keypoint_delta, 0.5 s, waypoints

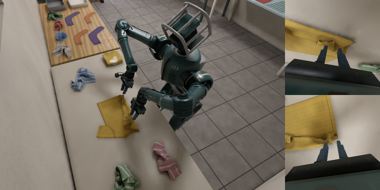R -132 951 829, -33 93 -16, -44 0 90, 29. L -51 946 607, -36 92 -17, 44 0 -90, 32. Base. Camera 1879, 1 77 64, 100 -1 0

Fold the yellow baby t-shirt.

R534541513449466473449466473 L524548523442458467438458475
